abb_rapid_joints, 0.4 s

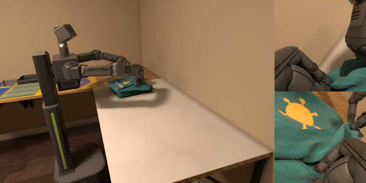R joints 92 31 -105 77 115 -44 -34, 595 -64 80, 0 1 -100, 36 93 1, 0, tips 13 25 104, 18 37 104, 4 39 105, -10 38 102, -24 40 92. L joints 90 34 -97 93 52 -34 46, 639 32 147, 29 -19 -94, -78 53 -35, 0, tips 12 -30 103, 18 -39 104, 3 -37 104, -10 -38 103, -23 -40 92. Torso joints 677. Base. Camera 48 -1414 601, 35 86 -37, 92 -39 -5
T_ROB_R: MoveAbsJ [92.2,31.0,-104.7,77.4,115.2,-43.7,-33.9], vmax, fine, tool0;
T_ROB_R: g_MoveTo 0.3;
T_ROB_R: Set_thumb [12.6,25.0,104.4];
T_ROB_R: Set_index [17.6,37.0,103.7];
T_ROB_R: Set_middle [4.2,38.9,105.4];
T_ROB_R: Set_ring [-10.2,38.5,102.5];
T_ROB_R: Set_little [-23.6,39.6,92.0];
T_ROB_L: MoveAbsJ [90.5,34.2,-97.0,92.6,52.0,-34.5,46.4], vmax, fine, tool0;
T_ROB_L: g_MoveTo 0.0;
T_ROB_L: Set_thumb [12.4,-29.6,103.3];
T_ROB_L: Set_index [18.0,-38.5,104.3];
T_ROB_L: Set_middle [2.8,-37.0,104.5];
T_ROB_L: Set_ring [-10.3,-37.7,102.6];
T_ROB_L: Set_little [-22.9,-39.7,92.1];
Set_torso [676.7];
Set_base [0.0,0.0,0.0];

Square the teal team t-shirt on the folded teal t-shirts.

T_ROB_R: MoveAbsJ [91.8,32.1,-102.7,78.7,116.0,-42.2,-34.6], vmax, fine, tool0;
T_ROB_R: g_MoveTo 0.0;
T_ROB_R: Set_thumb [16.3,57.7,89.4];
T_ROB_R: Set_index [15.0,22.4,95.4];
T_ROB_R: Set_middle [4.5,29.8,100.3];
T_ROB_R: Set_little [-23.6,39.5,92.0];
T_ROB_L: MoveAbsJ [89.4,37.3,-96.3,95.3,49.8,-31.9,46.5], vmax, fine, tool0;
T_ROB_L: Set_thumb [16.6,-57.7,89.5];
T_ROB_L: Set_index [14.9,-22.4,95.2];
T_ROB_L: Set_middle [4.4,-30.3,100.4];
T_ROB_L: Set_little [-22.8,-39.7,92.1];
